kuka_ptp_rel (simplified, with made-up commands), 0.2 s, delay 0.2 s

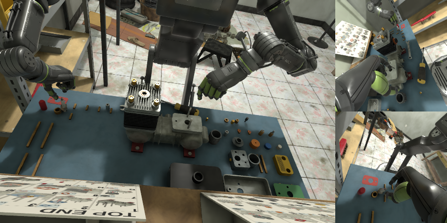R joints 52 61 -63 74 97 -108 -143, 364 -426 95, 0 1 -100, -91 42 0, 12, tips 15 27 125, 15 66 126, 6 43 75, -10 40 67, -21 39 60. L joints 40 40 -46 124 67 -77 -8, 371 72 182, 0 0 -100, -31 95 0, 39, tips 15 -10 124, 15 -84 125, 7 -43 74, -10 -40 66, -21 -39 60. Torso joints 454. Base. Camera 892 -154 662, -66 13 -74, -1 98 18

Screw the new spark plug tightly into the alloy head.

R: PTP_REL {A1 -0.32, A2 -0.15, A3 -0.08, A4 -0.14, A5 -0.35, A6 0.50, A7 -0.44}
R: GRIP(12.4)
